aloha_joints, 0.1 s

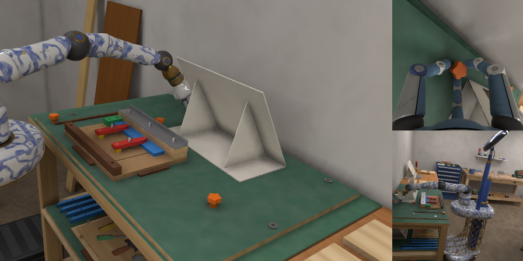R joints -22 77 -51 45 40 38 79, 833 -4 39, 55 -25 -79, 0 -95 30, 33, tips 0 -24 145, 22 12 145, -21 12 146. Torso joints 531. Base. Camera -131 -1149 593, 59 70 -39, 78 -62 8
[-0.393, 1.343, -0.896, 0.790, 0.707, 0.662, 1.377, 0.23, 0.000, -0.024, 0.145, 0.022, 0.012, 0.145, -0.021, 0.012, 0.146, 0.531, 0.000, 0.000, 0.000]

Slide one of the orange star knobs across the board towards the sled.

[-0.394, 1.343, -0.894, 0.795, 0.708, 0.658, 1.374, 0.26, 0.000, -0.026, 0.147, 0.023, 0.013, 0.147, -0.023, 0.014, 0.147, 0.531, 0.000, 0.000, 0.000]
